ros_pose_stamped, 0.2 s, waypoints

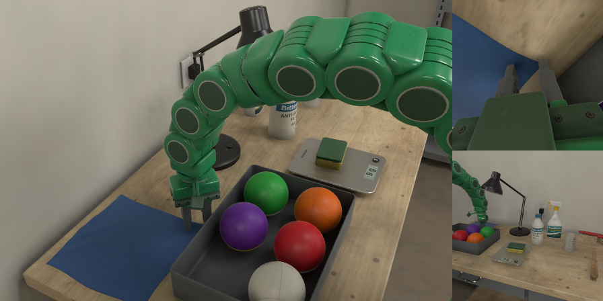R 688 33 21, 0 0 -100, -70 -71 0, 32. Camera 302 620 703, 38 -72 -58, -89 -46 -1
pose: {position: {x: 0.6878, y: 0.0326, z: 0.0212}, orientation: {x: 0.926, y: -0.378, z: 0.001, w: 0.000}}
gripper: {position: 0.0316}

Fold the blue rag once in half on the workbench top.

pose: {position: {x: 0.6870, y: 0.0322, z: 0.0159}, orientation: {x: 0.926, y: -0.378, z: 0.001, w: 0.000}}
